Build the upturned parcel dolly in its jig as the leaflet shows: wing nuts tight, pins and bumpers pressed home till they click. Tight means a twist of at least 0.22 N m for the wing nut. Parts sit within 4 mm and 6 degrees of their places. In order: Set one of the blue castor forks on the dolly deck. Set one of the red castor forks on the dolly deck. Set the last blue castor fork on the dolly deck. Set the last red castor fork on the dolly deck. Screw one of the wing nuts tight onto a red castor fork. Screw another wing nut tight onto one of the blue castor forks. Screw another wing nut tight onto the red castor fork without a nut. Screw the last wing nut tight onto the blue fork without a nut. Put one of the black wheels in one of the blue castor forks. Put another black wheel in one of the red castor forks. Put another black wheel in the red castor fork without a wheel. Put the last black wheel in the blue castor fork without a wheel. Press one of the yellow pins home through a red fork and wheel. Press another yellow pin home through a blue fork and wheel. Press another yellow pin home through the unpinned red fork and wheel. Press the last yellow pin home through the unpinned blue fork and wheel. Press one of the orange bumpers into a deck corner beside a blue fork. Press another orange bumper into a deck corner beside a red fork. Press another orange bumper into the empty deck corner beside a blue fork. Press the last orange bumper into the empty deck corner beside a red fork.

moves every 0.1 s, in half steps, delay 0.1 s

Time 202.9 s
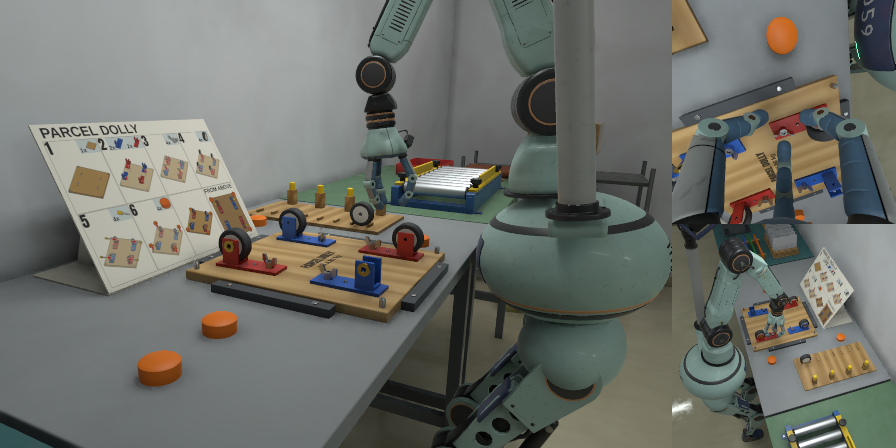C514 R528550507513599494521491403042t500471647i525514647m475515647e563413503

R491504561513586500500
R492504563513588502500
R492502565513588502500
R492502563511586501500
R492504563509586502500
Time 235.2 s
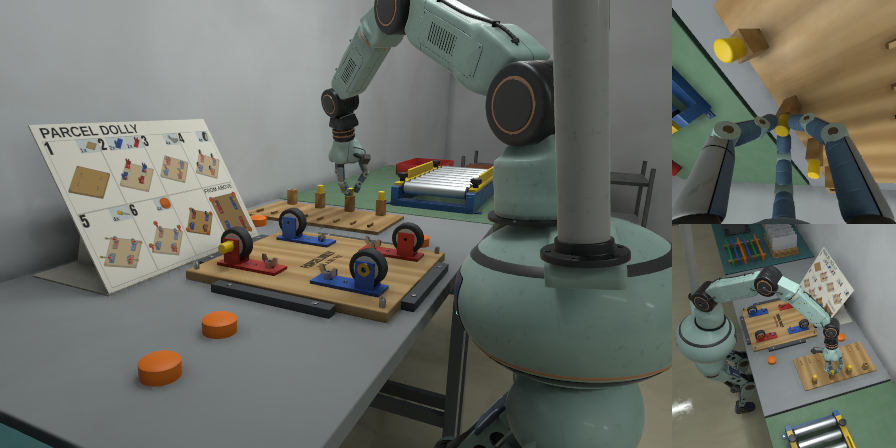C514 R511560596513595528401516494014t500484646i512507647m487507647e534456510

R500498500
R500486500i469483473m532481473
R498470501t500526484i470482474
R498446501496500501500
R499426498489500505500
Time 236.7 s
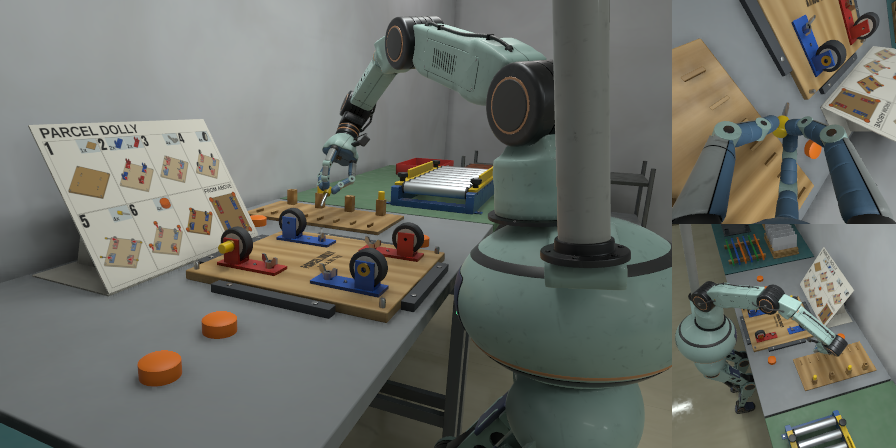C514 R495554556470571437406465505008t500485645i507506644m496511644e540471521

R464550408436500531500i468478466m527465461
R470542421445500527500
R478530442460500518500t501536472i469479467m527465462
R487520464474500512500
R495510483487500506500t501532476i474482475m521465469
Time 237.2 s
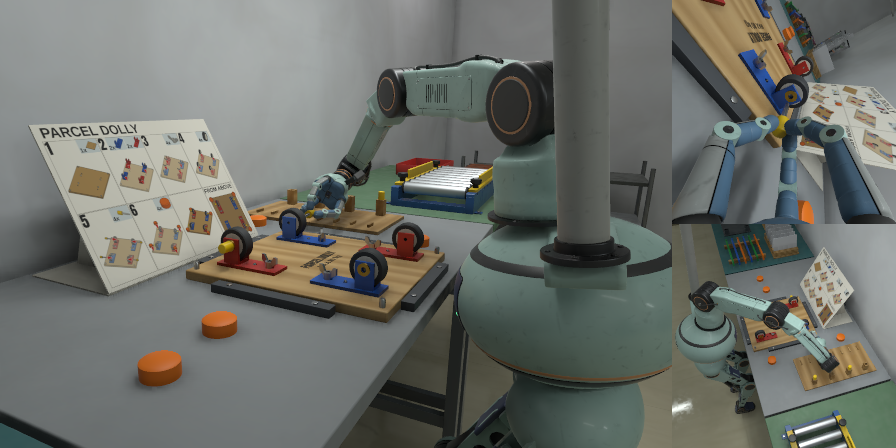C514 R487563535459525412416452525008t500485645i506505644m495511644e538495524

Rt501528482i480485483m515466477
Rt501529480i481486484m514466477
Rt501533477
hold
Rt501534476i483486485m515467477
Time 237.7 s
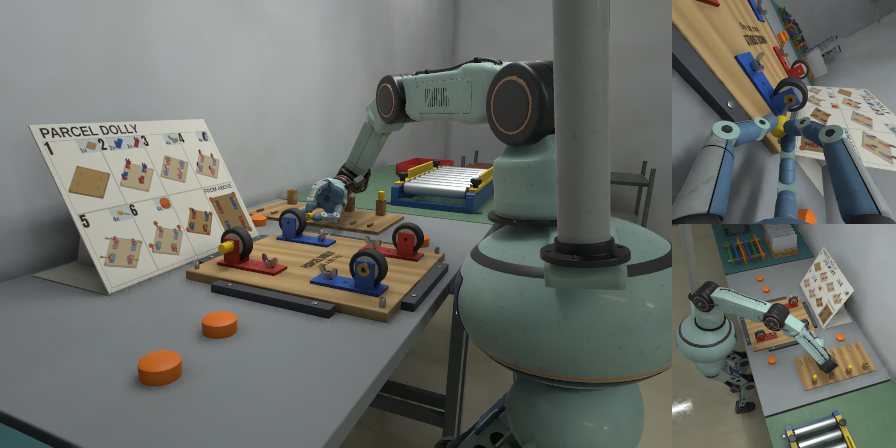C514 R487564534459522412417451527007t500484646i505505643m494509645e537499524

hold
hold
R499498498500502500500
R498496494502506499500
R500494492504506499500t501534476i484486486
R501494489504506499500
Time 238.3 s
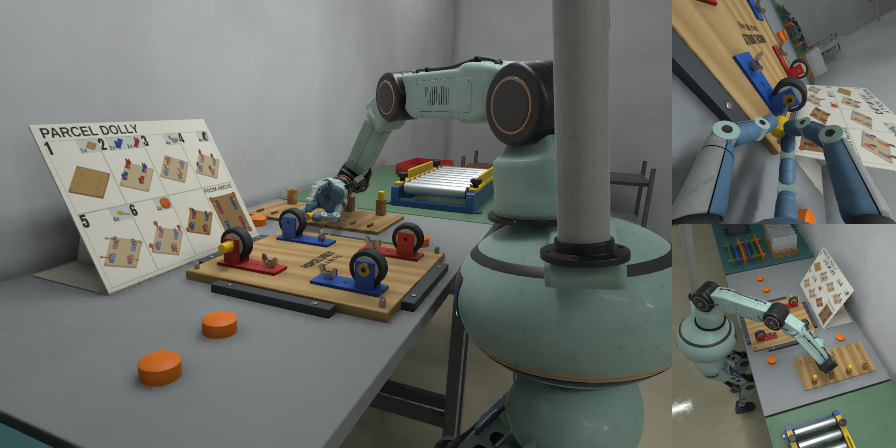C514 R486563534457522412417451528007t500484645i505505643m494509645e537496524

R499494490504506499500
R497496490
R495500491t501534476i485485487
R495500489
R495500489
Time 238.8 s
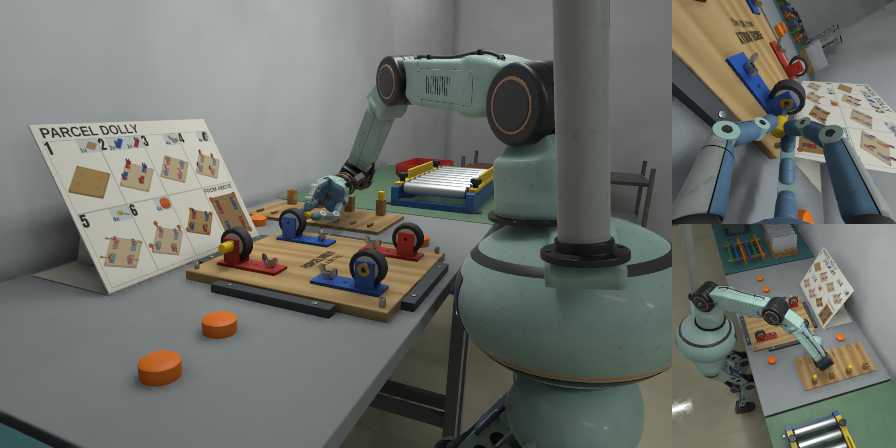C514 R486562531454525415418451530007t500484645i505505643m494509645e537489523

R495500491
R495500491
R495500489i486485487m515468478
R495500489
R495500489
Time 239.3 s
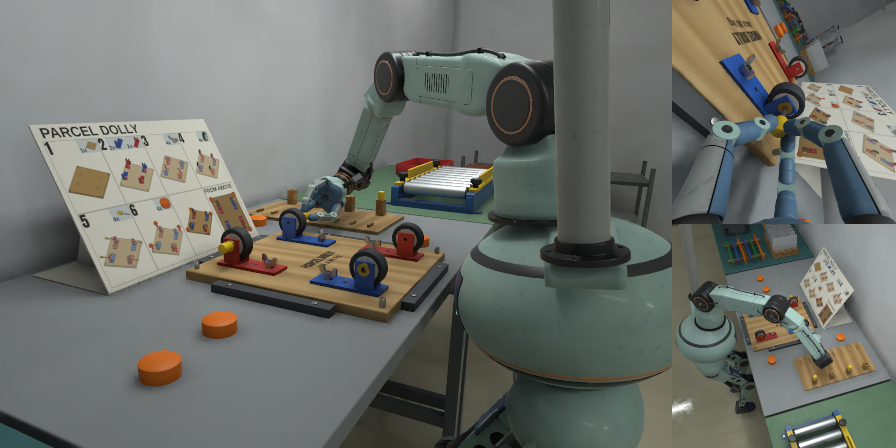C514 R485562528454525415418451530007t500484645i505505644m494509645e536487523

R495500489t501537472i482482483m519466473
R494500487t501539468i479481479m523465468
R492500488t501540466i475479474m526465463
R492500486t501538470
R493500483
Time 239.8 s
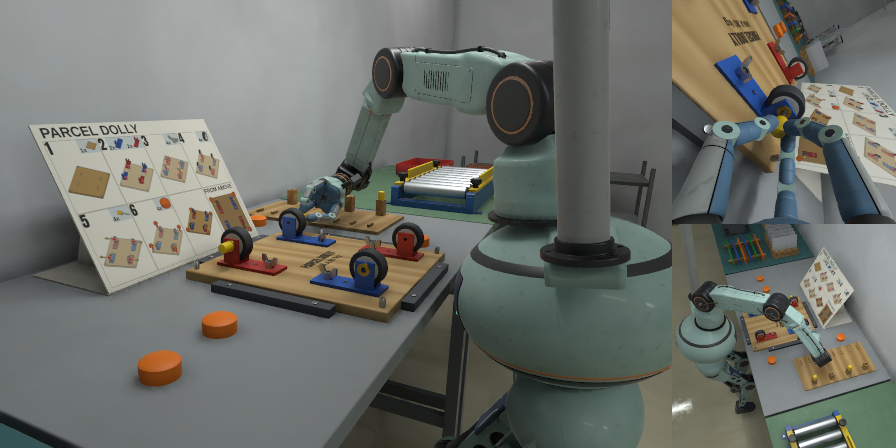C514 R483562526454525415418451530007t500484645i505505643m494509644e535485522

R492500481i476479475
R490502482
R491502484
R493500483
R493500483
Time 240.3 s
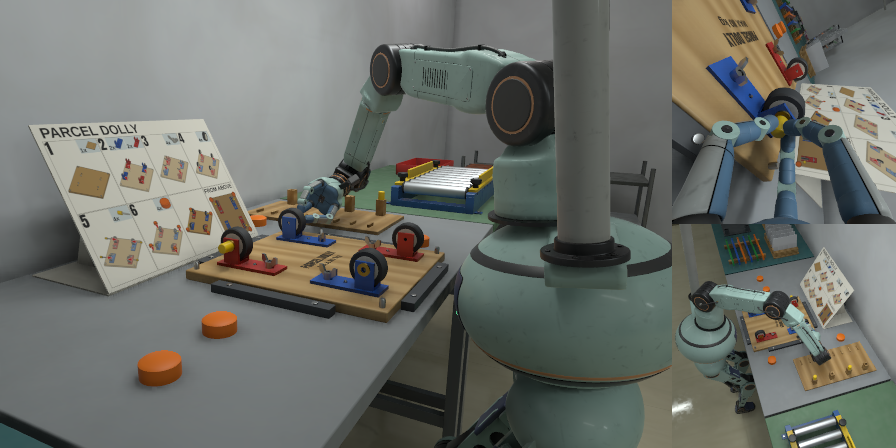C514 R482562523454525415418451530007t500484645i505504643m494509644e533484521

R491502484i477478475
R491502484
R492502481
R492502479
R491502478t500538469i478478476
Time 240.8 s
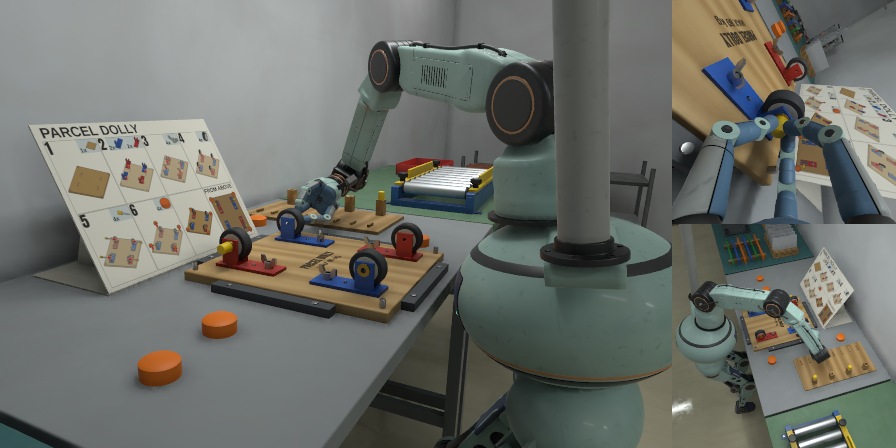C514 R481562521453525415418451530007t500484645i505504643m494509644e532482520

R499500498500500500500t500536474i467480462m535474459
hold
hold
Rt500530477i469486467m527477466
Rt500529478m525477467
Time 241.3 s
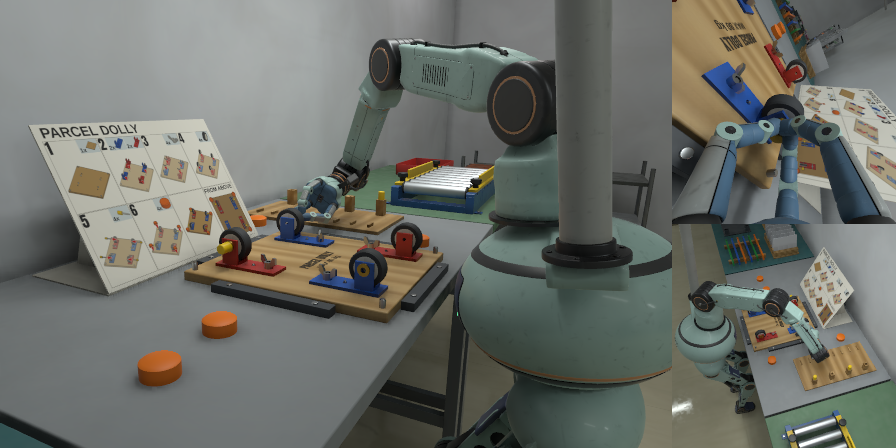C514 R481561521453525415418451530000t500490643i504498640m503507640e533482520

hold
R498506501500500500500t500522486i477491481m516483480
R498504501t500504499i496501499m498494499
R498500501t500488504i513511506m483506506
Rt500489503i514512506m482507506
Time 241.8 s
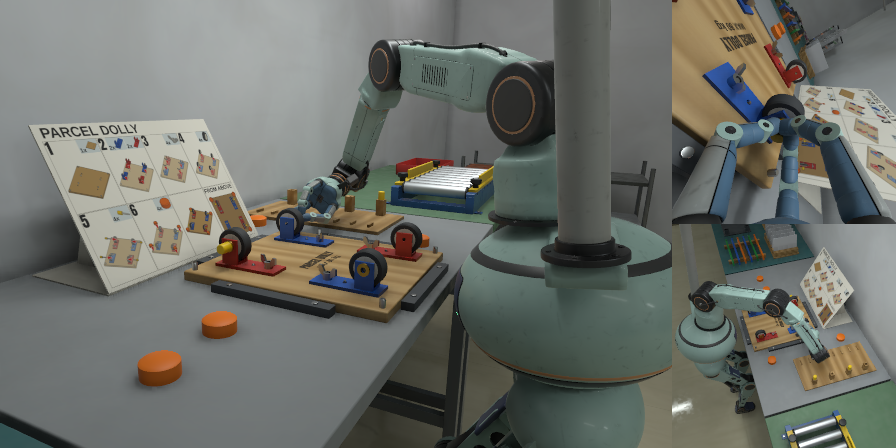C514 R481562521454524415418451530001t500488644i505498640m501509641e533482520

R501500502i514511505
R506500515i507506502m487503503
R512498532502502499500t500497500i505504501m490498501
R517496558510506493500m494497501
R520492582519510486500
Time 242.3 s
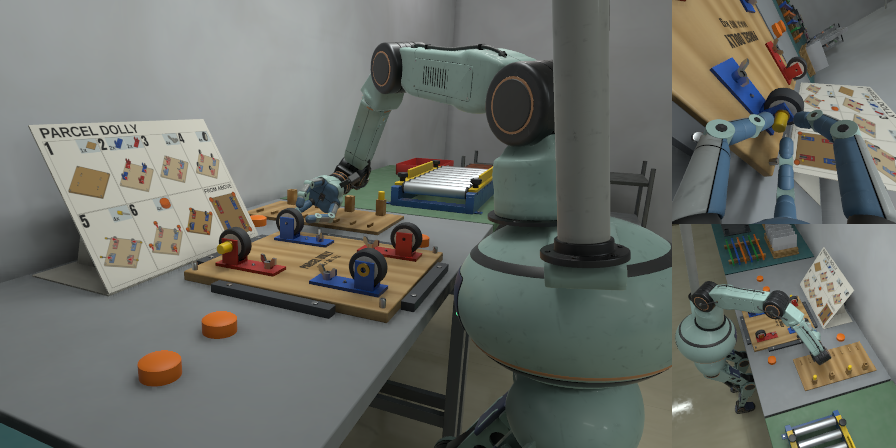C514 R483561526453526416418451530030t500477646i520511646m480513646e534483521

R521484604530514481500
R518482618540520473500
R514478625547524467500
R512478624549526467500
R510478626553530468500
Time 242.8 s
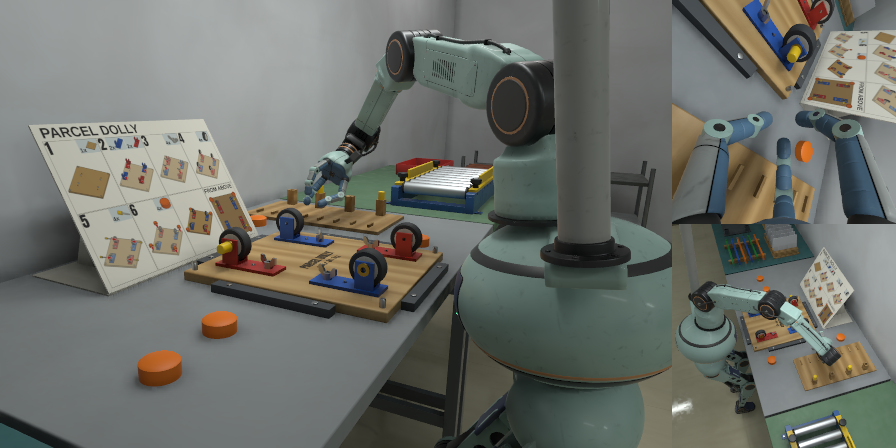C514 R487558556451562439413461530032t500476646i521512646m479512647e541477523

R510478626555532467500
R509480622554530469500
R509480621552530472500
R508482610549530475500
R505486593542524479500
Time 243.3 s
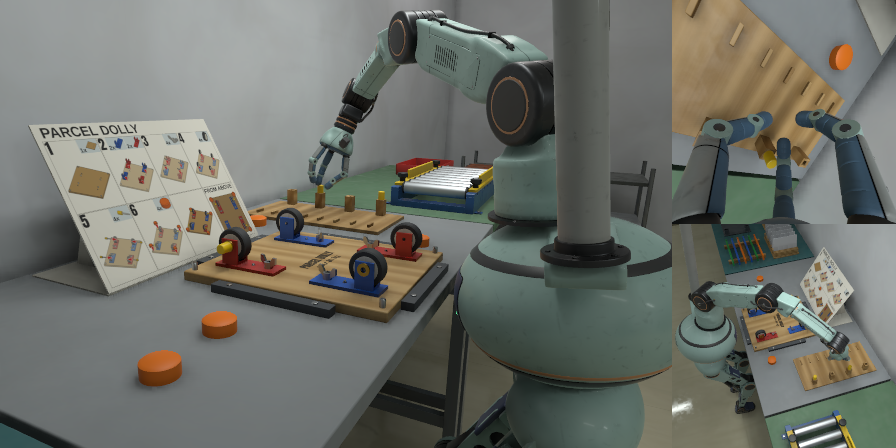C514 R491553592463592490413469538032t500476646i521512646m479512647e542468520

R504492568531518485500
R502496543520512490500
R499498519511506495500
hold
hold
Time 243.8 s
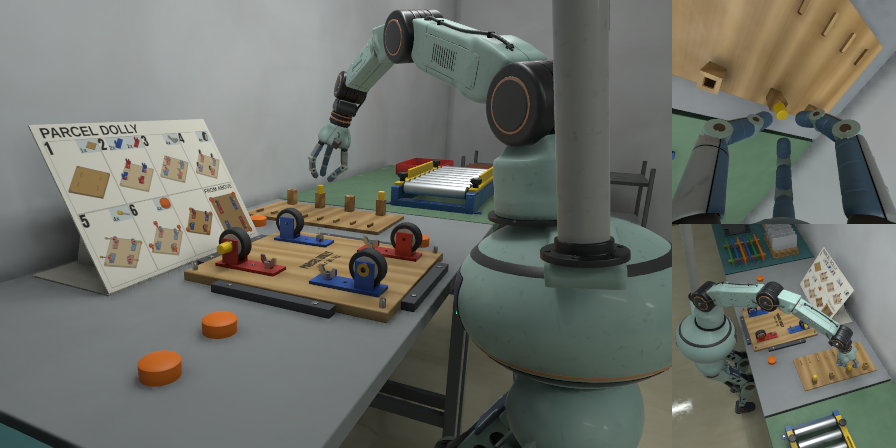C514 R492551605472595513415469542032t500476646i521512646m479512647e539468519

hold
hold
R499506502
R497514503
R493524504
R492528502501498502500t500504500i496498500m505497499
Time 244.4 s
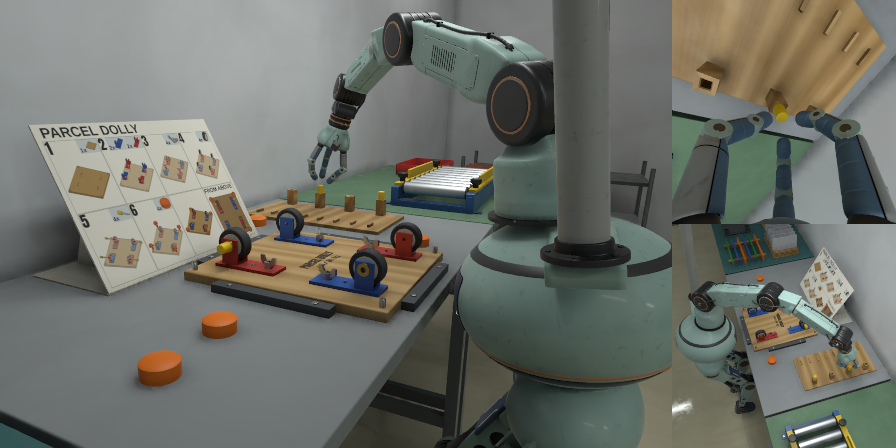C514 R491553606472595514414469542032t500476646i521512646m479512647e539469519

R496530501
R499524502t500504500i496498500m505498500
R498516501t500504500i496498500m504498500
R500510500t500504500i496498500m504498500
Rt500504500i496498500m504498500
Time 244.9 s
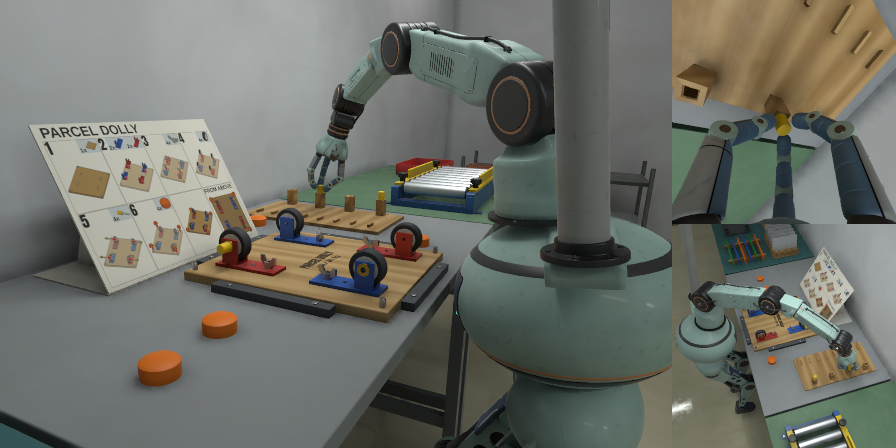C514 R490560606472595513414469541020t500482646i516509647m485509647e538474521

Rt500504500i496498500m504498500
Rt500499500i496498500m499500500
Rt500506497i490495495m510494495
R500502500t500521488i473485480m528484480
Rt500528483i468481472m534481471
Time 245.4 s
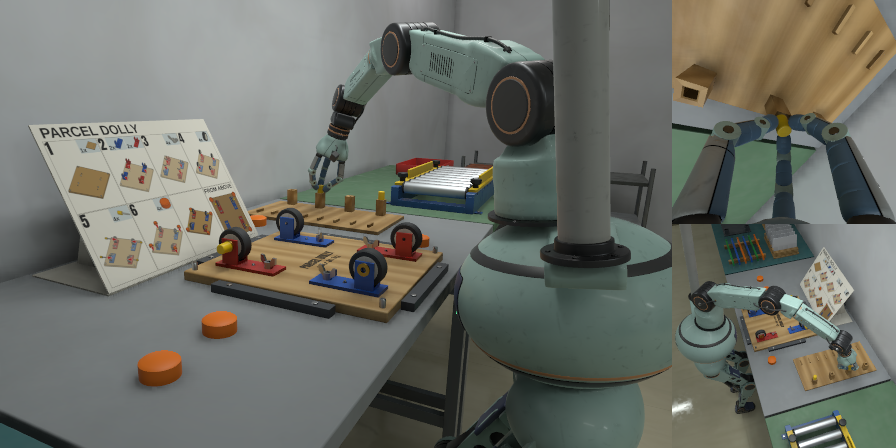C514 R490560606472595513414468541014t500484646i512507646m487507647e539474521

Ri469482473
Rt500525484i469483474m532481472
R498492501m532481473
R500480500
R500460500
